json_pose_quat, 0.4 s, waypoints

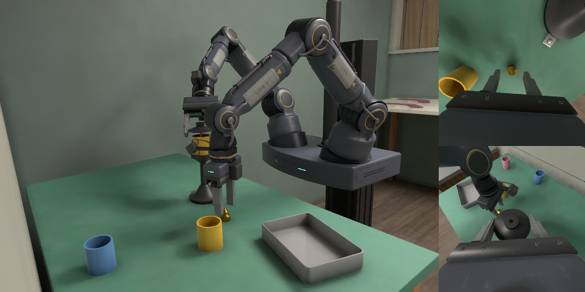R 556 35 208, 43 62 -65, 82 -57 0, 72. L 577 189 42, 1 -1 -100, -88 -48 0, 50. Base. Camera 940 815 375, -48 -84 -24, -86 51 -5
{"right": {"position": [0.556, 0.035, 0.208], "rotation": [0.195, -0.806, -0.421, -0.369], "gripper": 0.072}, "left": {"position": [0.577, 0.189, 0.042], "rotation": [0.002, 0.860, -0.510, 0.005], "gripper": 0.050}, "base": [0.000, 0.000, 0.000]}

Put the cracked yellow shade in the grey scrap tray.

{"right": {"position": [0.555, 0.015, 0.258], "gripper": 0.066}, "left": {"position": [0.559, 0.164, 0.148], "rotation": [0.072, 0.852, -0.504, 0.123], "gripper": 0.080}}
